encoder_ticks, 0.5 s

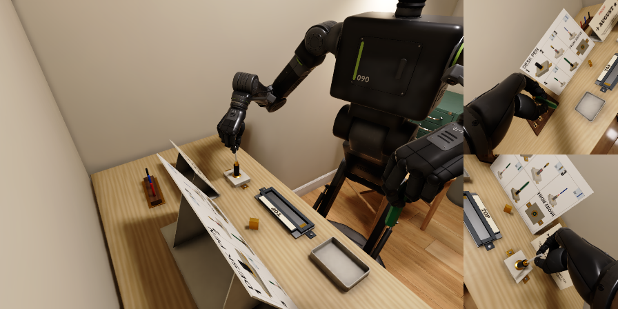R joints -3 36 8 130 41 -86 4, 363 -294 139, 0 0 -100, 96 28 0, 0, tips 15 38 124, 16 55 126, 6 44 68, -10 40 60, -21 39 54. L joints 76 58 -58 112 81 -75 15, 462 211 325, 0 0 -100, -81 59 0, 6, tips 16 -35 124, 23 -57 125, 6 -55 125, -11 -43 56, -22 -42 51. Torso joints 367. Base. Camera 874 251 633, -55 -61 -57, -73 69 -3
2013,2454,2136,3531,2520,1074,2088,0,15,38,124,16,55,126,6,44,68,-10,40,60,-21,39,54,2913,2711,1386,3319,2967,1193,2213,6,16,-35,124,23,-57,125,6,-55,125,-11,-43,56,-22,-42,51,367,0,0,2048

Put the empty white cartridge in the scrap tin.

2033,2468,2147,3560,2542,1033,2113,0,16,49,120,18,43,121,6,44,64,-10,41,57,-21,41,51,2913,2711,1386,3319,2967,1193,2213,0,17,-49,119,21,-47,121,6,-52,124,-11,-43,56,-21,-41,52,367,0,0,2048
